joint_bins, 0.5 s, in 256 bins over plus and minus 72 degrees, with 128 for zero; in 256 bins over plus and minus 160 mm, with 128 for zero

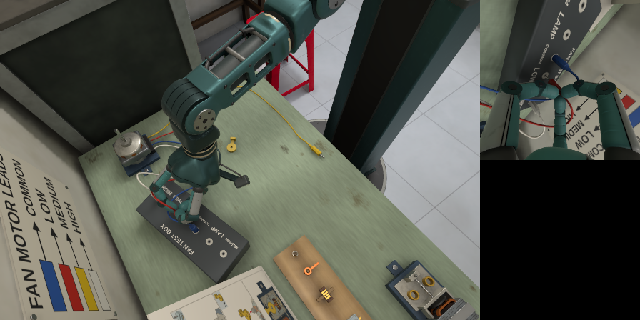R joints -13 17 66 1 -76 -10, 570 135 97, 67 28 -68, 63 26 73, 6, tips 0 -12 134, 9 5 135, -10 6 135. Torso joints 835. Base. Camera 490 364 623, -14 -45 -88, -88 47 -10

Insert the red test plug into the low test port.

128 129 124 128 131 128 0 128 128 128 128 128 128 128 128 128 128 128 128 128
